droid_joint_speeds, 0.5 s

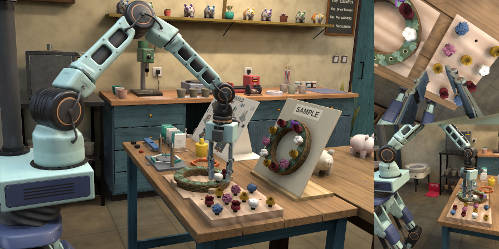R joints -26 44 -32 98 31 47 -61, 548 21 107, 1 0 -100, 65 -76 0, 46. Torso joints 370. Base. Camera -99 -1051 551, 43 88 -21, 90 -43 3

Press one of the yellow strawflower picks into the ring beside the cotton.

[0.03, 0.00, 0.02, 0.03, 0.01, -0.04, -0.04, 0.67, 0.000, 0.000, 0.000, 0.000]
